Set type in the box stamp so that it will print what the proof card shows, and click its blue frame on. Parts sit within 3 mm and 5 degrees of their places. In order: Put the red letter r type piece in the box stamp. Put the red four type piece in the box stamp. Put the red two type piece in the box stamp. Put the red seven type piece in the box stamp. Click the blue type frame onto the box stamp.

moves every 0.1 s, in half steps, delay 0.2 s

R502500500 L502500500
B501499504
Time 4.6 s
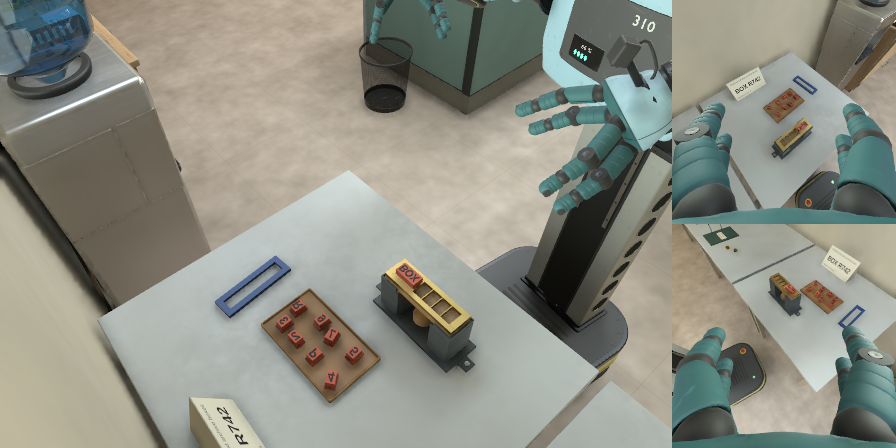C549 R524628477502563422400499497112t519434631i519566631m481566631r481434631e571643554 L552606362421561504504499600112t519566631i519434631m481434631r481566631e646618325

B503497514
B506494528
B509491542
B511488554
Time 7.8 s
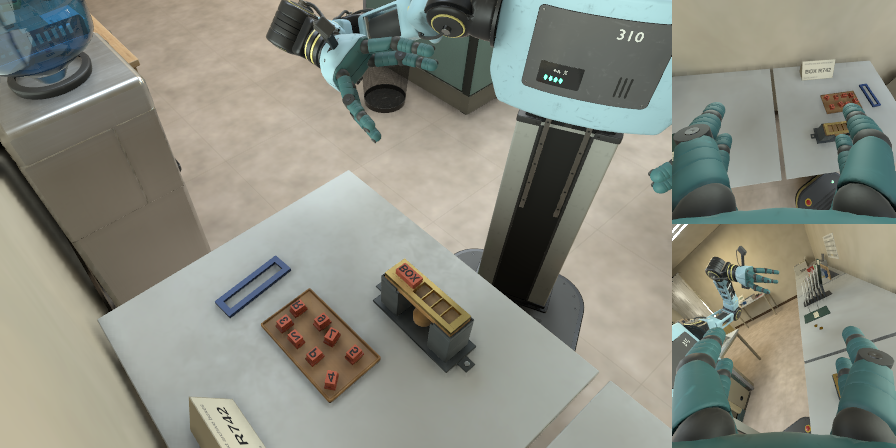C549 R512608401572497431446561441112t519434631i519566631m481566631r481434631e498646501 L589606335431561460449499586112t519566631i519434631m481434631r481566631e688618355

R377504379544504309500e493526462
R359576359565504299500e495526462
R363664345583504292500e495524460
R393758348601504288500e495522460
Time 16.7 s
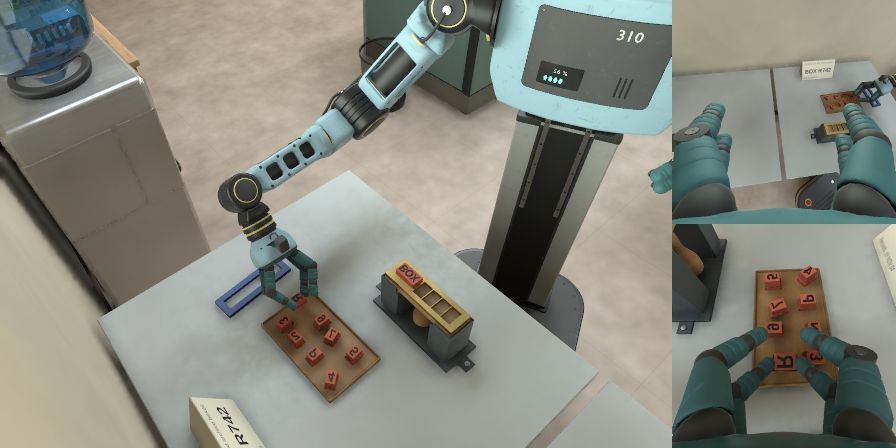C549 R469703382543572445421500438030t519477631i519524631m481519632r481483632e501663466 L589606335431561460449499586112t519566631i519434631m481434631r481566631e688618355

R630410487498500498500
R642426485
R646438485
R650450483500500498500
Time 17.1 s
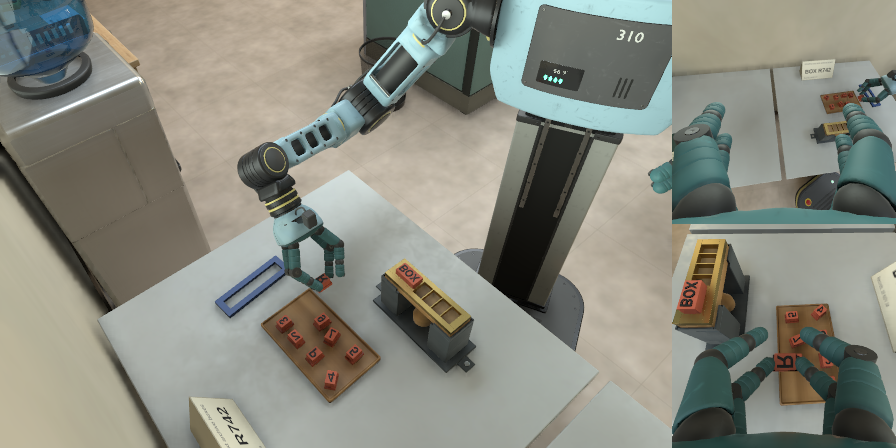C549 R487687380542572445421499439030t519477631i519524631m481519632r481483632e507667472 L589606335431561460449499586112t519566631i519434631m481434631r481566631e688618355

R648458485
R638472485e544522497
R618488489e542520497
R582510492
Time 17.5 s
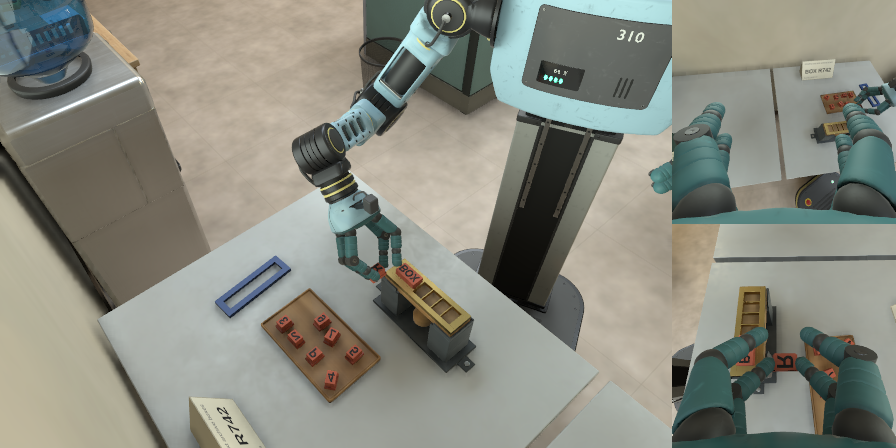C549 R511679377541572445421499439030t519477631i519524631m481519632r481483632e513670474 L589606335431561460449499586112t519566631i519434631m481434631r481566631e688618355

R550526497
R522536501
R508534502
R502524502
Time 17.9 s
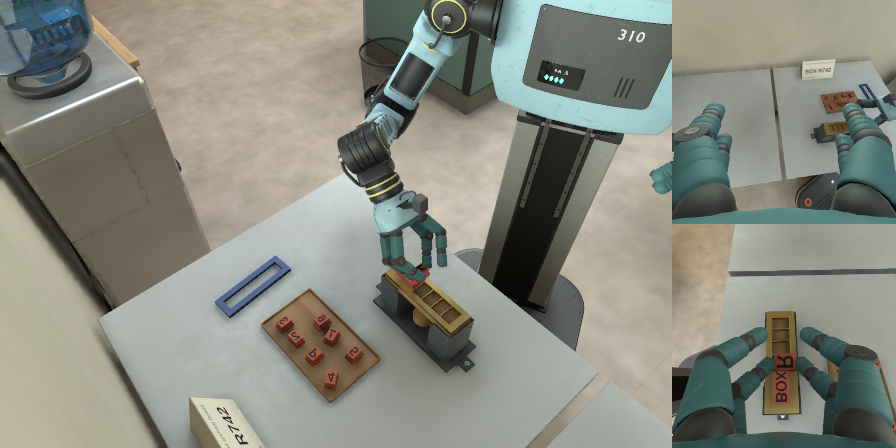C549 R525680376542572445421500439030t519477631i519524631m481519632r481483632e518672475 L589606335431561460449499586112t519566631i519434631m481434631r481566631e688618355

hold
hold
hold
hold
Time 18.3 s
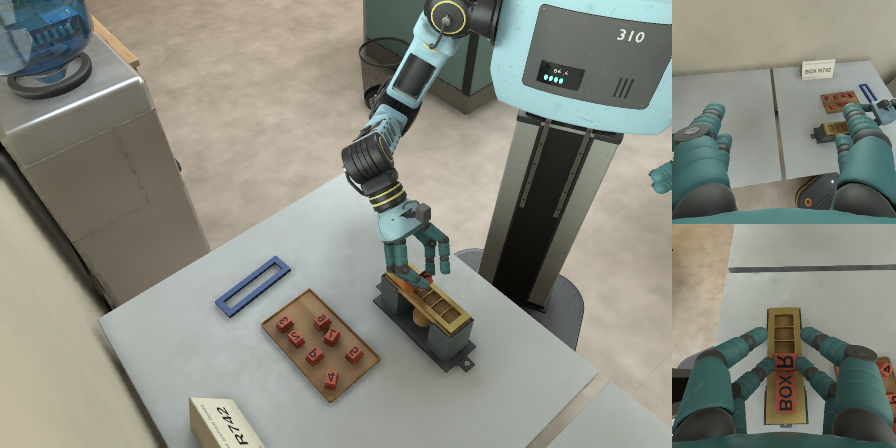C549 R525684376543572445421500439030t519477631i519524631m481519632r481483632e519673476 L589606335431561460449499586112t519566631i519434631m481434631r481566631e688618355

R500506502
R502512500
R502518500
R502516500
R500512502500502500500
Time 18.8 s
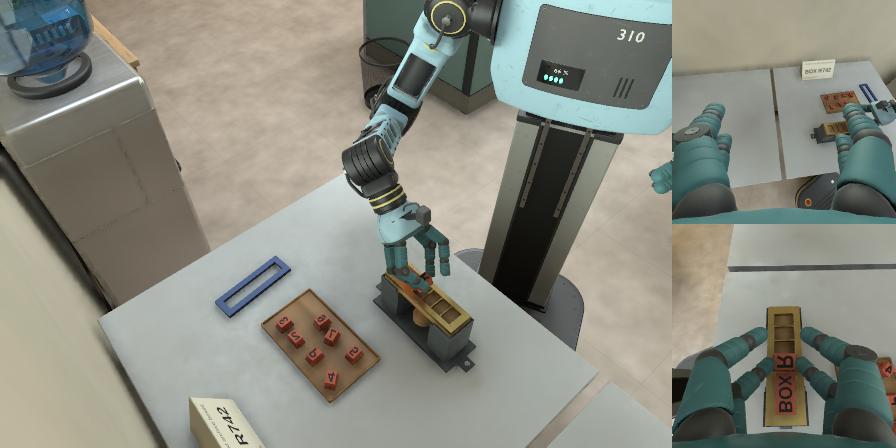C549 R526686376543572445421500439030t519477631i519524631m481519632r481483632e520673476 L589606335431561460449499586112t519566631i519434631m481434631r481566631e688618355

hold
hold
hold
R500500502
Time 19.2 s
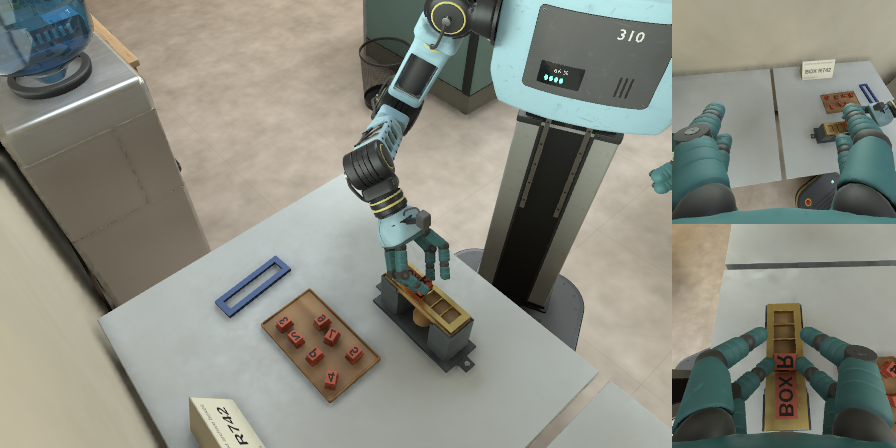C549 R526688376542572444420500439030t519477631i519524631m481519632r481483632e521673477 L589606335431561460449499586112t519566631i519434631m481434631r481566631e688618355

R500502502500498500500
R500504502
R500506502
R500508502
R500510502
R500510502
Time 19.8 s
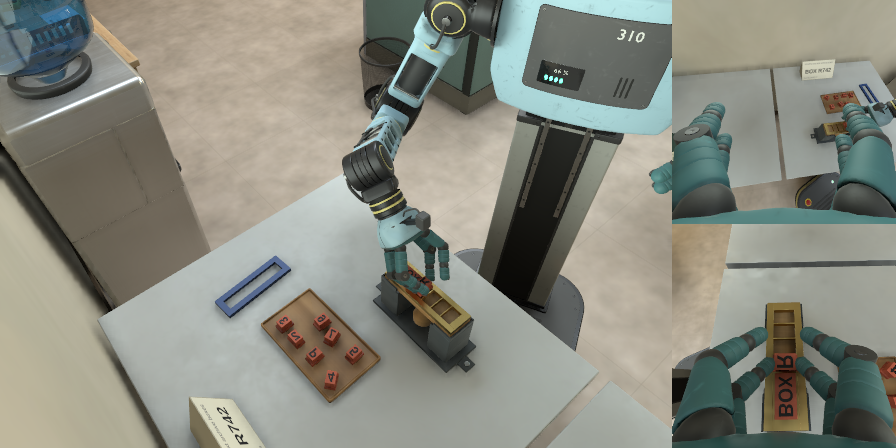C549 R526688376543572445421500439030t519477631i519524631m481519632r481483632e521673477 L589606335431561460449499586112t519566631i519434631m481434631r481566631e688618355

R500510502
R500508502
hold
R500502502
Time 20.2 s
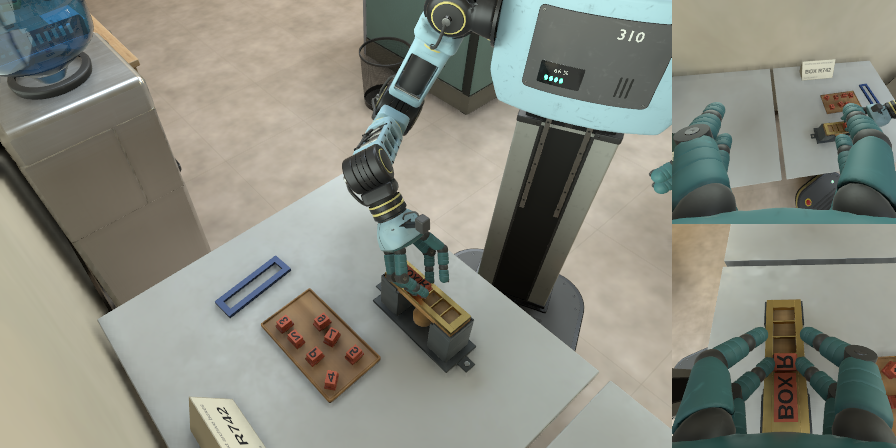C549 R526690376543572445421500439030t519477631i519524631m481519632r481483632e521673477 L589606335431561460449499586112t519566631i519434631m481434631r481566631e688618355

Rm500494499r500503499
Rr500503498
Rr500504498
Rr500506498
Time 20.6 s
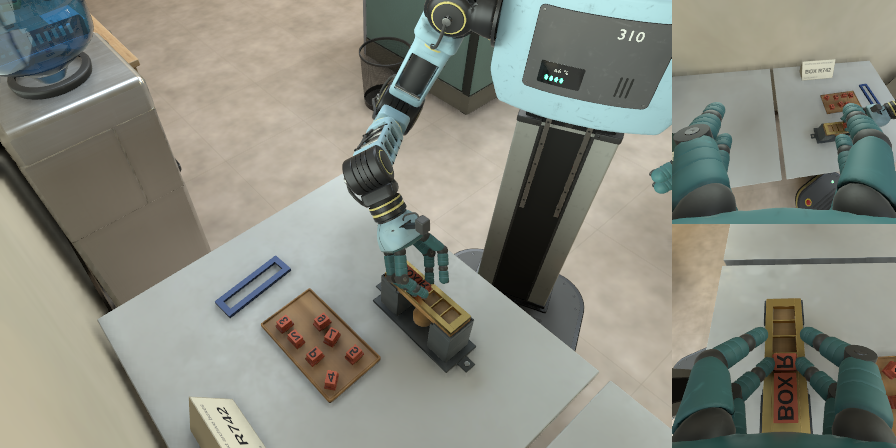C549 R525691376543572445421500439030t519477631i519524631m481519632r481482632e521673477 L589606335431561460449499586112t519566631i519434631m481434631r481566631e688618355

Rr500508498
Rm500497499r500504499
Rm500500499r500499500
Rt500498500i500502500m500502500r500497500
R500502502t500499500i500501500m500503500r500497500
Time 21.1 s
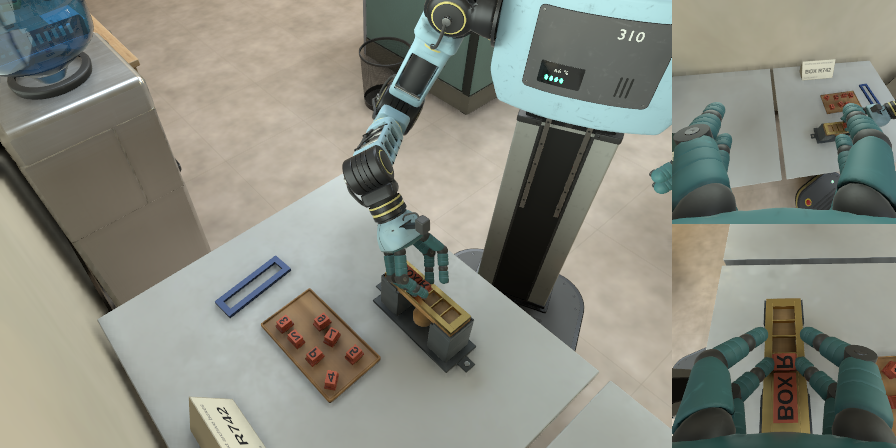C549 R526691376543572445421500439030t519477631i519524631m481519632r481482632e521673477 L589606335431561460449499586112t519566631i519434631m481434631r481566631e688618355

Ri500499500
hold
hold
Rm500503501
Rr500498500
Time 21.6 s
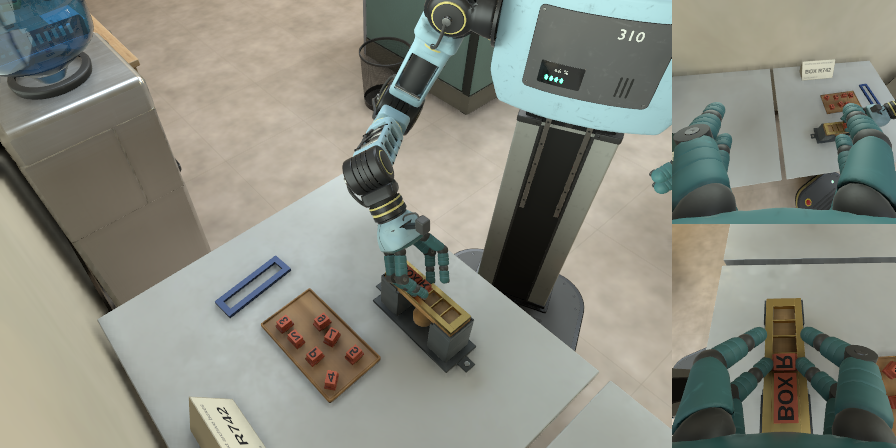C549 R526691376543572445421500439031t519476631i519523631m481520632r481480631e521673477 L589606335431561460449499586112t519566631i519434631m481434631r481566631e688618355

hold
R500490502m500504501r500498500
R500470502r500499500
R500444502m500505500r500498500
R500420502i500501500r500497500
R500416502m500501499
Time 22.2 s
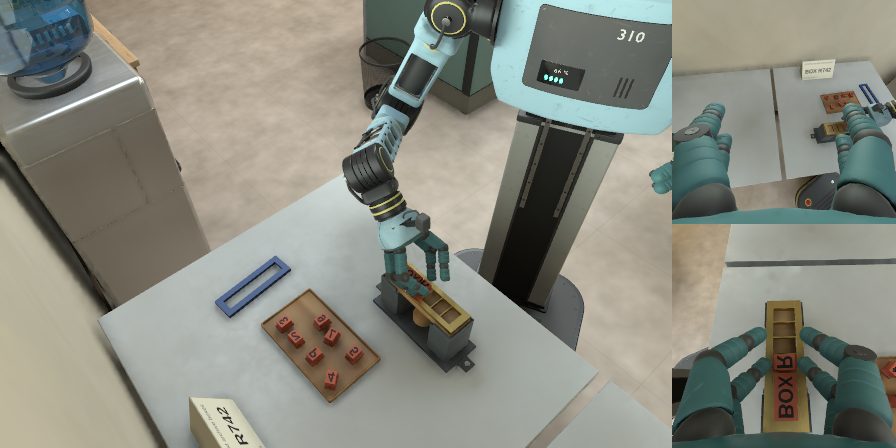C549 R525687376543572445421500439031t519476631i519523631m481524632r481478631e520673476 L589606335431561460449499586112t519566631i519434631m481434631r481566631e688618355

R502428502r500499500
R500452502m500499499
hold
R500490502
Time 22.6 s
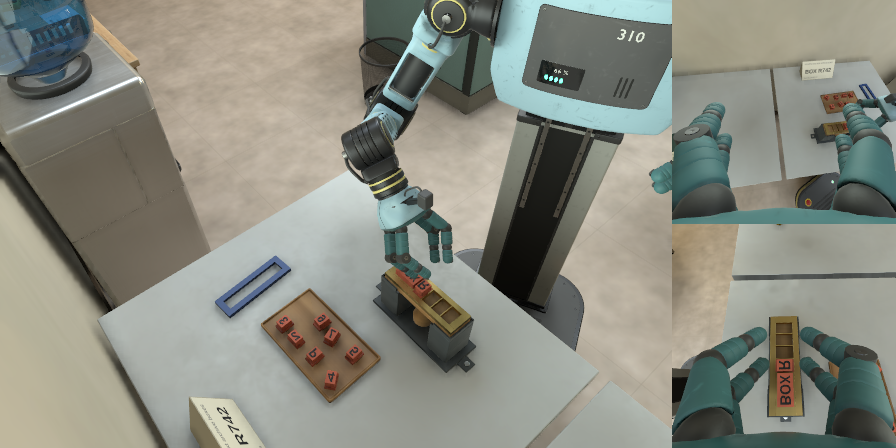C549 R526675376542572445421500439032t519476631i519524631m481525631r481476631e516672472 L589606335431561460449499586112t519566631i519434631m481434631r481566631e688618355

hold
hold
hold
B502497505
B508489519
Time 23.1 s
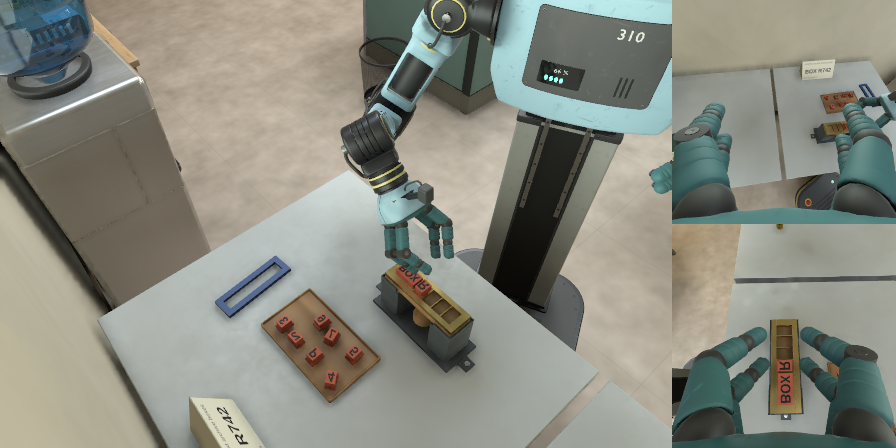C549 R525673376543572445421500439032t519476631i519524631m481524631r481476631e516672471 L589606335431561460449499586112t519566631i519434631m481434631r481566631e688618355

B515478537
B522470552
B524467557
B523469553
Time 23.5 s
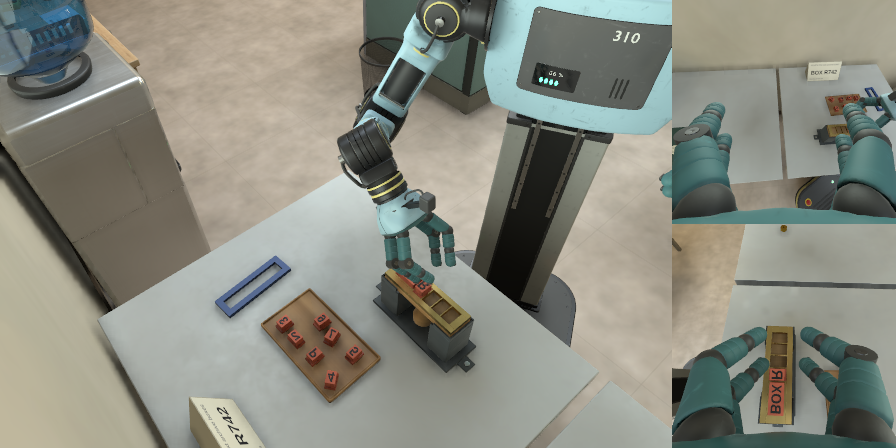C549 R524673368548572449427500432032t519476631i519524631m481524631r481476631e505672462 L591606333435561454441499581112t519566631i519434631m481434631r481566631e687618362

B516476539
B508488521
hold
hold
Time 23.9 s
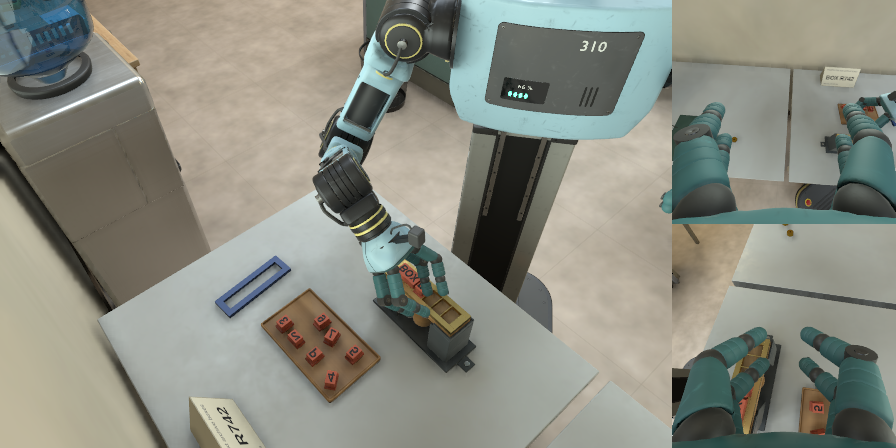C549 R521674356554571455435501424032t519476631i519524631m481524631r481476631e493672448 L591606330441561447432499574112t519566631i519434631m481434631r481566631e685618371

hold
hold
hold
hold
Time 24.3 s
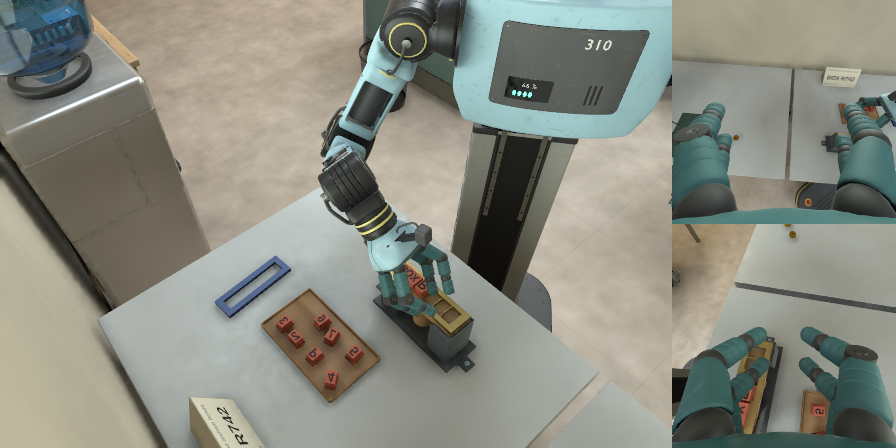C549 R523673357553572455435500424032t519476631i519524631m481524631r481476631e493672448 L593606330441561447432499574112t519566631i519434631m481434631r481566631e686618371

hold
hold
hold
hold
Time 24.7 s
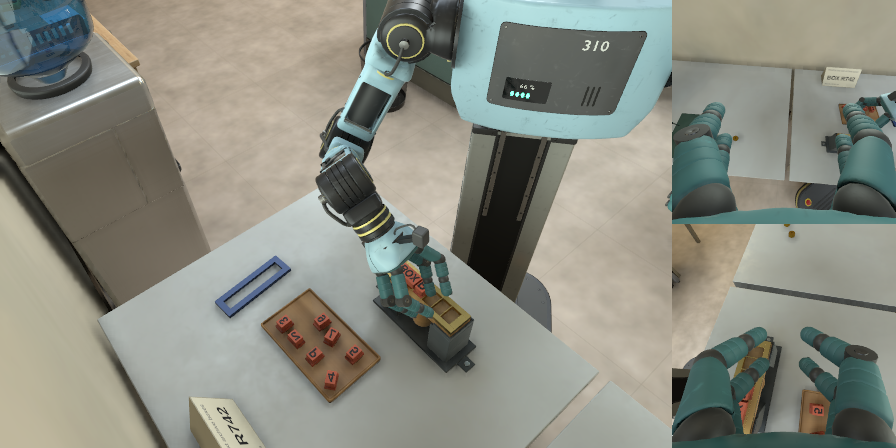C549 R523673357553572455435500424032t519476631i519524631m481524631r481476631e493672448 L593606330441561447432499574112t519566631i519434631m481434631r481566631e686618370

R484498498500498500500
R464500491500494500500
R432516480500484502500
R405538472502474502500
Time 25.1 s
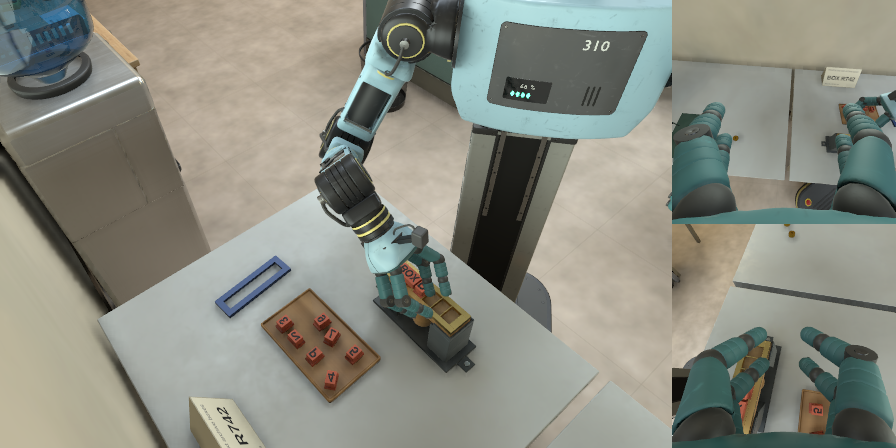C549 R520673356554572456436500423032t519476631i519524631m481524631r481476631e492671447 L593606330441561447432499574112t519566631i519434631m481434631r481566631e686618370

R385562465502464504500
R377580463502458504500
R379594465502454506500
R389602469502456506500
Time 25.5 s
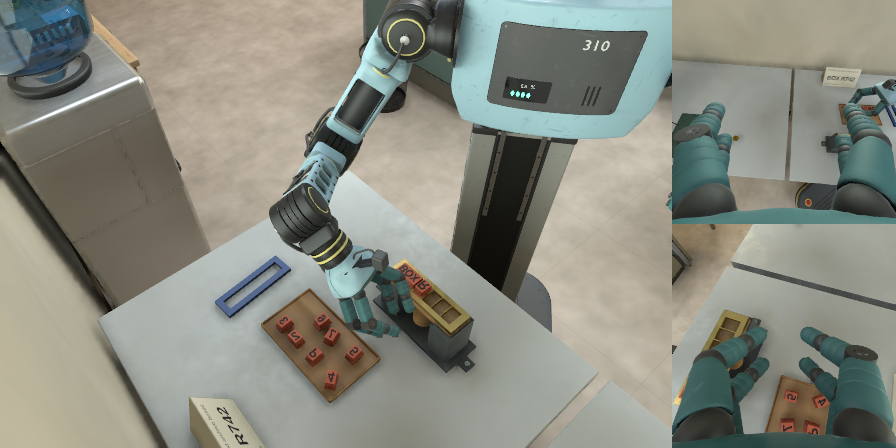C549 R503682350560573468452501412032t519476631i519524631m481524631r481476631e484666440 L593606330441561447432499574112t519566631i519434631m481434631r481566631e686618370

R410606478502464506500
R434602484500472506500
R462586493500482506500
R484566498
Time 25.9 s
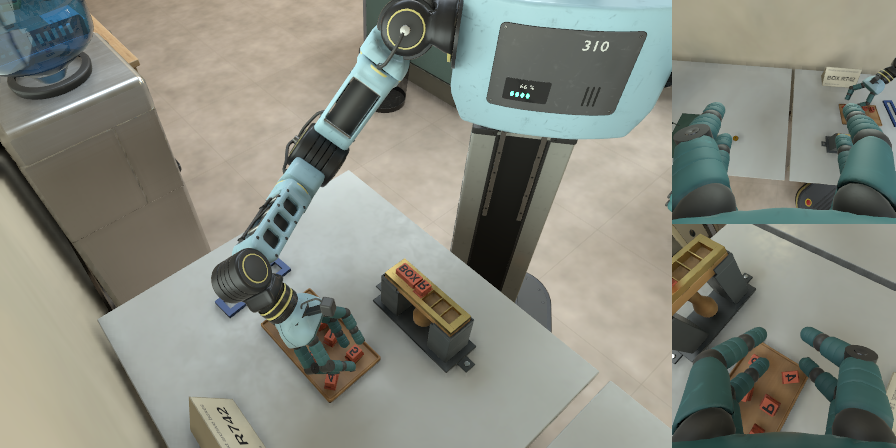C549 R487700346565574483474501404032t519476631i519524631m481524631r481476631e480660427 L593606330441561447432499574112t519566631i519434631m481434631r481566631e686618371

R496538502
R500518502
hold
hold
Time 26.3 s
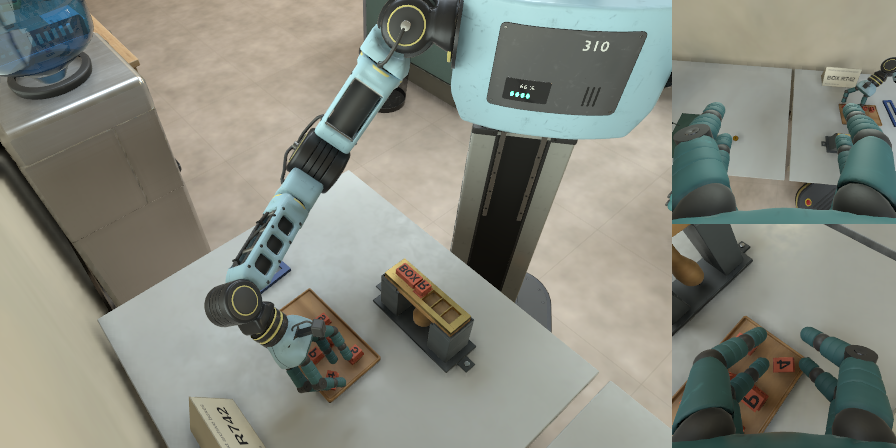C549 R484708345565575486478500403032t519476631i519524631m481524631r481476631e480659423 L593606330441561447432499574112t519566631i519434631m481434631r481566631e686618371

hold
R504510502500500502500
R506520502
R506528502
R502526502
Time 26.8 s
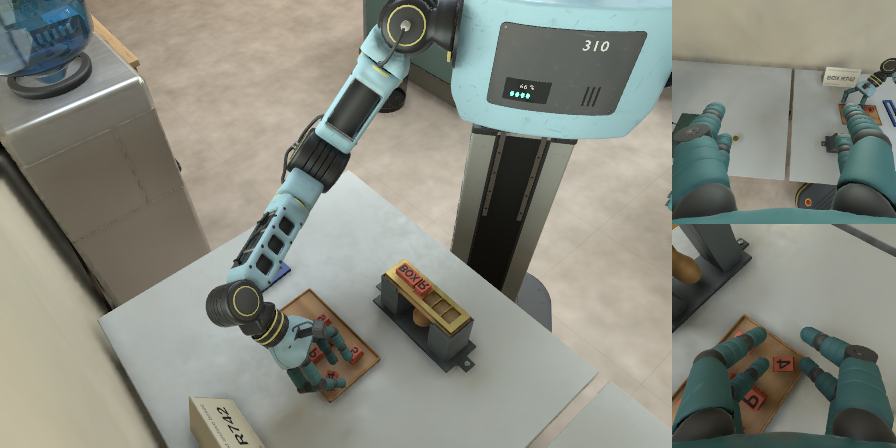C549 R485710346564576486478500403032t519476631i519524631m481524631r481476631e481659423 L593606330441561447432499574112t519566631i519434631m481434631r481566631e686618371

R500518502
R500508502
hold
hold
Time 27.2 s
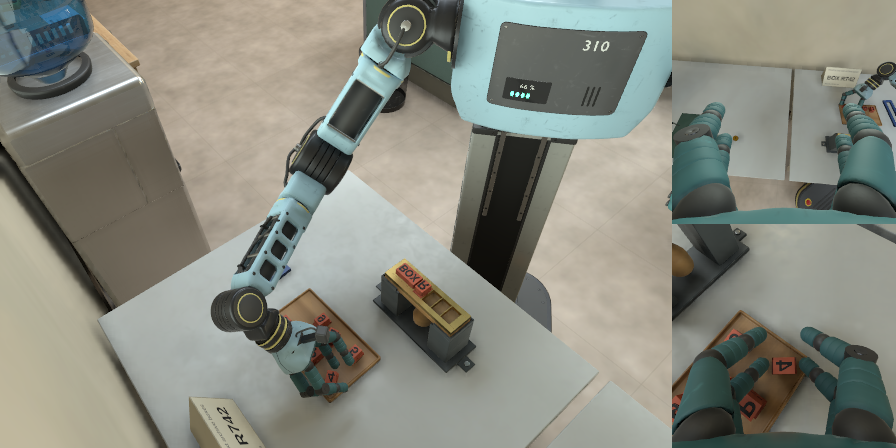C549 R485714345564576486478500403032t519476631i519524631m481524631r481476631e482660422 L593606330441561447432499574112t519566631i519434631m481434631r481566631e686618371

Rm500496501r500505500
hold
Rm500496500r500505500
Rm500495500r500505500
Rm500494500r500505500
